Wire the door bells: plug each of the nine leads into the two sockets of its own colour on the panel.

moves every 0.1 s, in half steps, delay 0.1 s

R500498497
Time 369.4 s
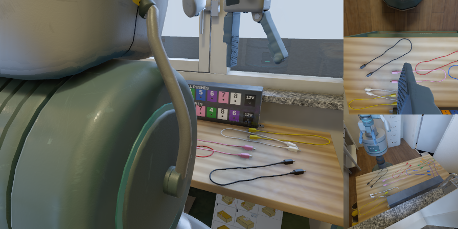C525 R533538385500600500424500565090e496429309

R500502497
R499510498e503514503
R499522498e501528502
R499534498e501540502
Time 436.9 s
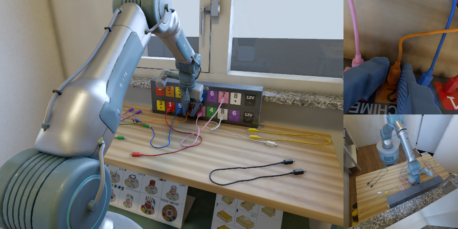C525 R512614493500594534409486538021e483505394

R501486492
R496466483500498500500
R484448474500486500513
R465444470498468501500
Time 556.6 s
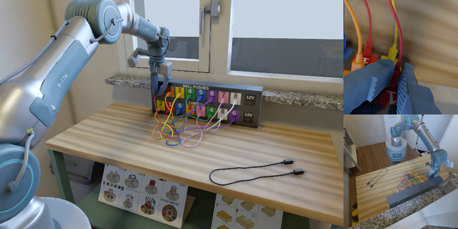C525 R479596508492598517409486539011e451512410

hold
R504496505
R500496497
R501496494
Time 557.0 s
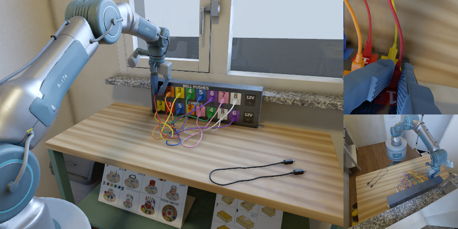C525 R479596508492598517409486539011e451512410

hold
hold
R502496496500500500510
hold
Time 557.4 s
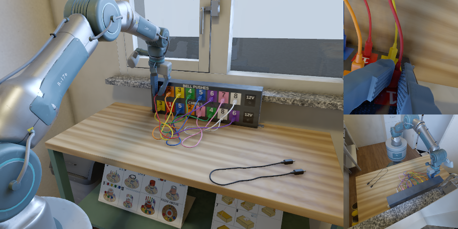C525 R479596508493598518409486539011e450510409

hold
hold
R501494494
R501476489502502499500
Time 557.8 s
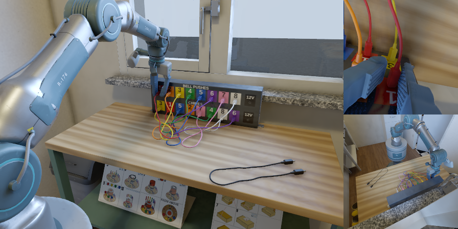C525 R479596508493598518409486539021e450510409

R507460476502502499513
R533460455502506499500
R560476435503512500500
R580488421503518500500
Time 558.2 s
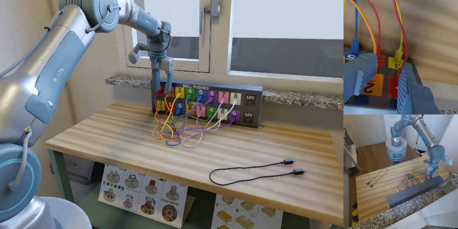C525 R484590502494598519410486542034e450504405

R591492415503520500500
R594494412504524499500
R595494414504526499500
R594494412504528499500
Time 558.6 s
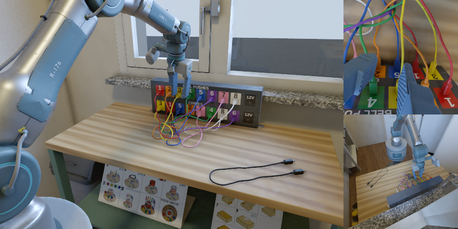C525 R503589484497597523418484555034e456495393

R595496414506530498500
R595500414506530498500
R595504414505532496500
R595510414505532496500
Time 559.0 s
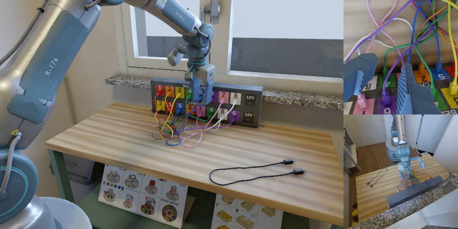C525 R523589466503596528431482571034e462490382

R593514415505532496500
R593518415505534496500
R593518415505534496500
R593518415503532495500
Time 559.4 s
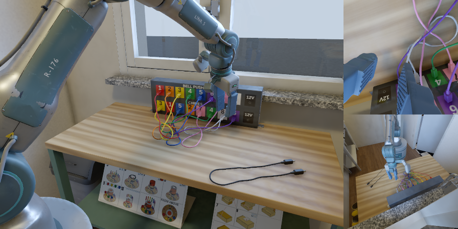C525 R543593448512595530450480584034e469489374

R593518415503530495500
R592518414503530495500
R592518414503528495500
R592522417503524495500
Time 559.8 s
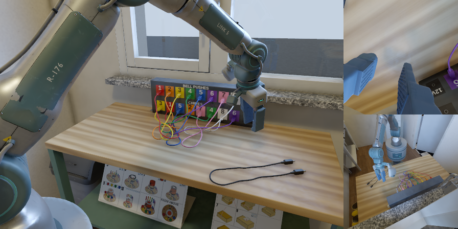C525 R563597429521593529470478593034e476491367

R587530420502522496500
R575538430501520494500
R558546444499514496500
R534548466500508497500
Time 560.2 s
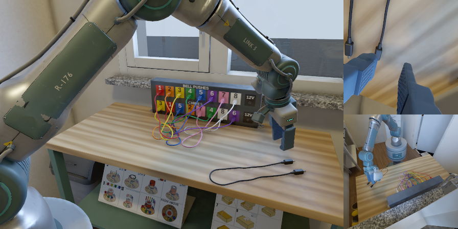C525 R579603415527592527482477596034e486496362

R514546486
R503528497500502497500
hold
hold
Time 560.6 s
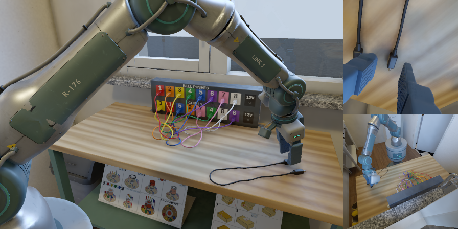C525 R585613410529592526486477596034e491502361

hold
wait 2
R494496502
hold
hold
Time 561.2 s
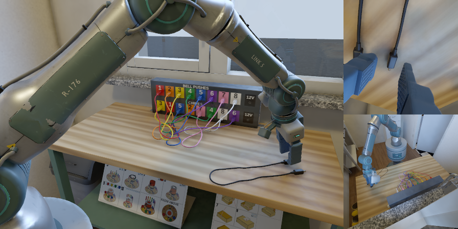C525 R584613410529592526486477596034e491501361

R497498500
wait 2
R500514500498500501483
R503530497
R503534497500498503500
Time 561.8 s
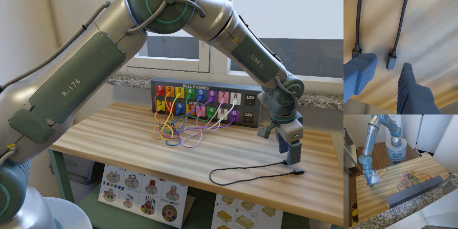C525 R584614411529592526486477596034e492502362

R500522497
R497514500
R497512500
hold
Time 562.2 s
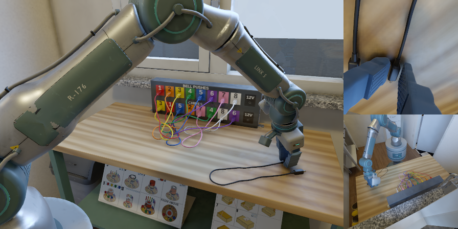C525 R585620410528593526486477596017e494506362

hold
hold
R498504501499500498483
hold
hold
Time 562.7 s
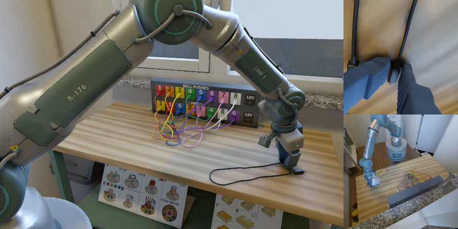C525 R585620410528593526485477596017e494506362

hold
hold
hold
R497502500
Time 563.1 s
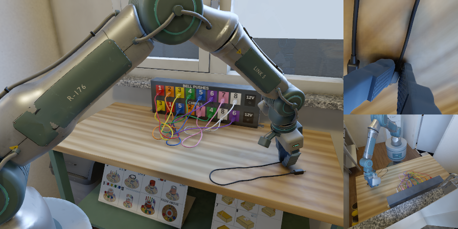C525 R585620410528593526485478596011e494506362

R497492500
R497478500
R497460500
R497454500
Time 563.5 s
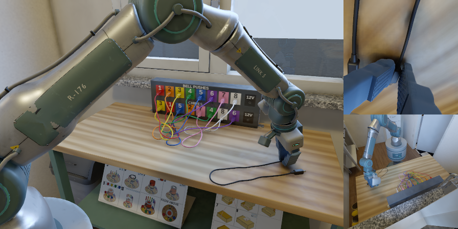C525 R585620410528593526485478596011e494505362

R497468500
hold
hold
R491472518500498500500
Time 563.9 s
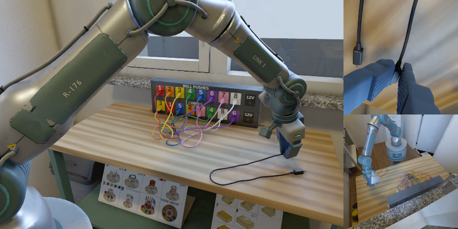C525 R585613410528593526485478596011e492502361

R485446538500494500500
R475428567499480498500
R469430585497468500500
R464428597497456500500
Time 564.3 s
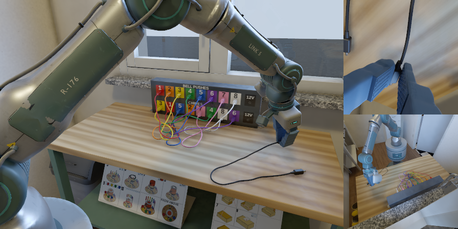C525 R582605418527593527479478595011e489500364

R463428600497450500500
R462432604497444497500
R458446607497442497500
R458472612497442497500
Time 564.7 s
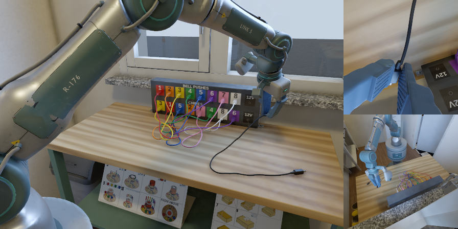C525 R575590440517593532447482583011e486502371

R459502611499442498500
R469550582499446498500
R481588547500454497500
R491598518500464497500
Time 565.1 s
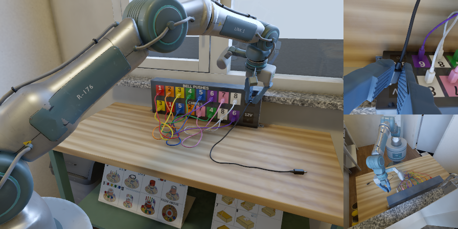C525 R568591461505594534417485554011e489515383

R495586504500474497500
R499568498500486497500
R499550498
R499524498
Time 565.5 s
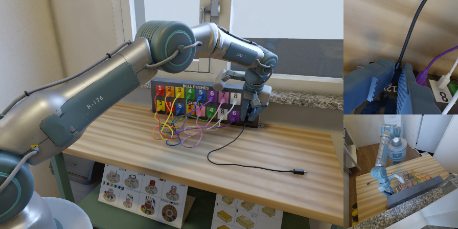C525 R567610464499594534408486536011e493525386

R496506498500500500500
hold
hold
hold
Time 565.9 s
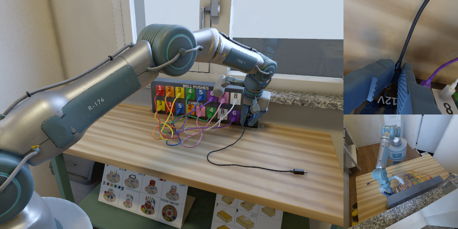C525 R567614464499594534408486536011e494526386

hold
R499498498
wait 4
R498498501500498500500
R499498506
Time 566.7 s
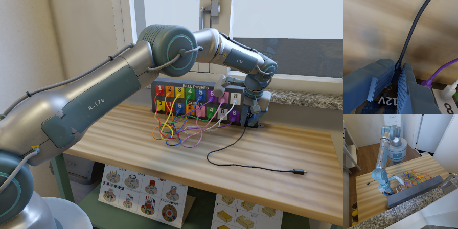C525 R567614464499594534408486536011e494526386

R502498509
R502498509
R501498507
R499496506
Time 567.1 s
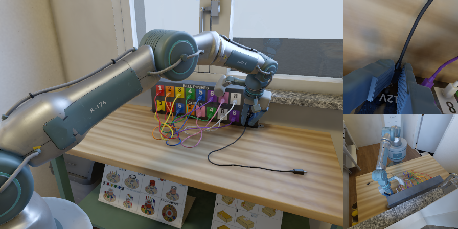C525 R568614465499594534407486535011e495529387

R498496504
hold
R498498501
hold
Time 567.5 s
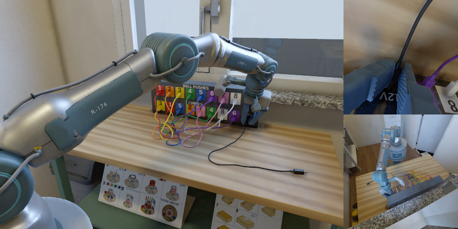C525 R568614466499594534407486535011e495531388

hold
R499496506
R502496509
R503496513
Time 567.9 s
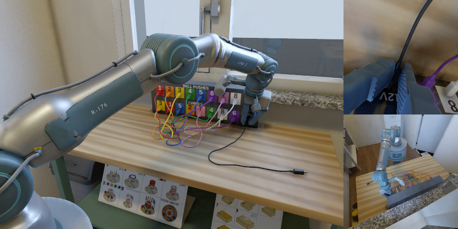C525 R568614467498594534407486535011e495532388

R506496516
R506496516
R507496515
hold
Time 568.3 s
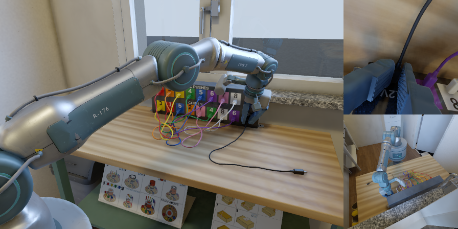C525 R569614468498594533407486535011e496536389

hold
R501496504
R499496498
R497496497
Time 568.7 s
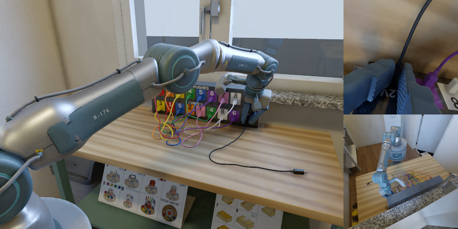C525 R569614469498594533407485535011e496537390

hold
hold
R497496497500500500510
hold
